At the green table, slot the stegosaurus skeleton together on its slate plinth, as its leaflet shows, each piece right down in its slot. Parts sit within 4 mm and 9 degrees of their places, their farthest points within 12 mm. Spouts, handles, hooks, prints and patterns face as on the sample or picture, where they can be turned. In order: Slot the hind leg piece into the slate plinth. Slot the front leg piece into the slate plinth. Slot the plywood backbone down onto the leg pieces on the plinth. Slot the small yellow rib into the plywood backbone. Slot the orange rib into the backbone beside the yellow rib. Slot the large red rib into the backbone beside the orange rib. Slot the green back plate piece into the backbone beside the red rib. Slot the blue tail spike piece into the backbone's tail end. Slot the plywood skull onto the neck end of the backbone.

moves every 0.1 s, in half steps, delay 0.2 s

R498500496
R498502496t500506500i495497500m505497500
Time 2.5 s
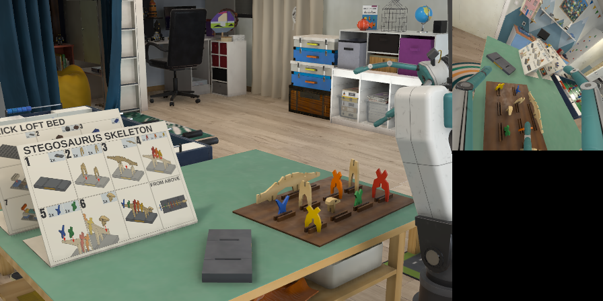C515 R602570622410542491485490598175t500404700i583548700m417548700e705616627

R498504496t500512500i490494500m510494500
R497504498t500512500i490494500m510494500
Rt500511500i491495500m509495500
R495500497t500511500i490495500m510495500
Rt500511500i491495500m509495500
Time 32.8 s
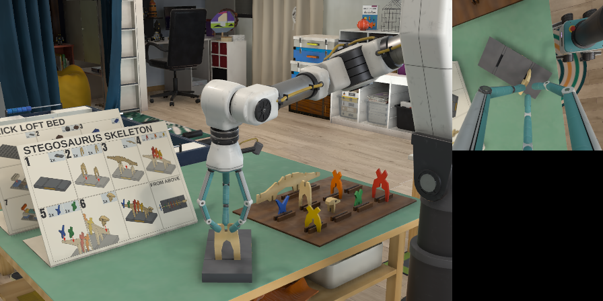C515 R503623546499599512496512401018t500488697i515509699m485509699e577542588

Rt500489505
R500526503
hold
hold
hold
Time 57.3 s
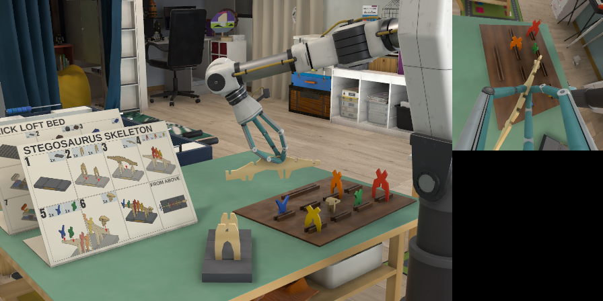C515 R540611633556583497496500400000t500492698i504505697m497505698e580529597

R462482426500546500500e501474508
R462482426500546500500e507464517
R460484425497548500500e512468518
R460484425497548500500e515476523
R460484425497548500500
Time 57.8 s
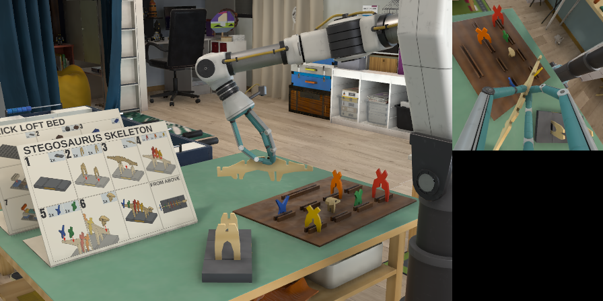C515 R532606616551583479463500407000t500492698i504505697m497505698e575526594

R462484426500548500500
R463484424500548500500
R463486424500548500500
R463486424497548500500
R464486423497548500500e545496537
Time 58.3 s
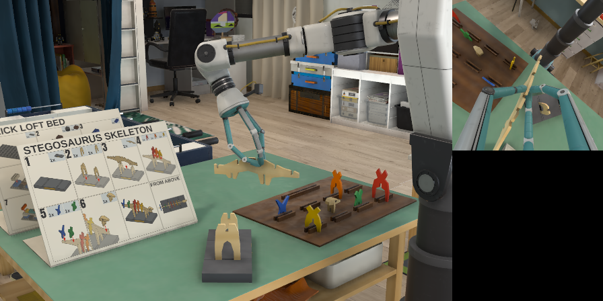C515 R524602599541583463434500425000t500492698i504505697m497505698e578523597

R464486423498548499500
R463488422500548500500
R463488422500548500500
R464490420497548500500
R465492421497548500500
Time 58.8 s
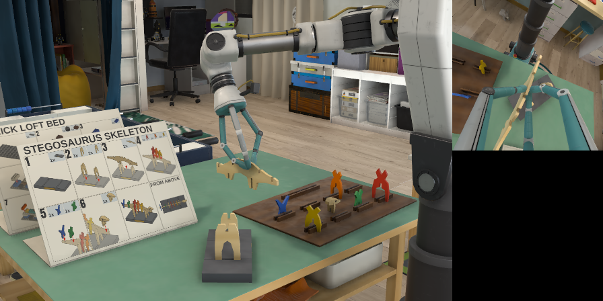C515 R516599581526583451412499452000t500492698i504505697m497505698e584523603

R465494421497548500500
R465496421500546500500
R467502422500546500500
R469510426500542500500
R473526439499536502500
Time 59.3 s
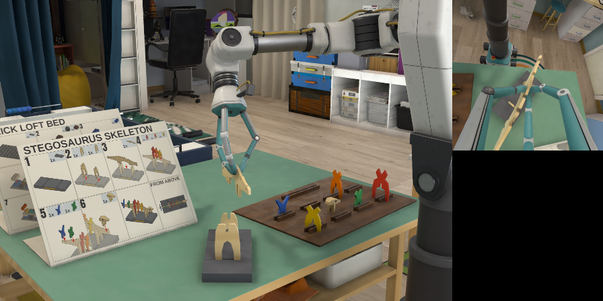C515 R508597563506584445401499487000t500492698i504505697m497505698e592525607

R478540455499528502500
R484552474
R492554487498508499500
R495540497
hold
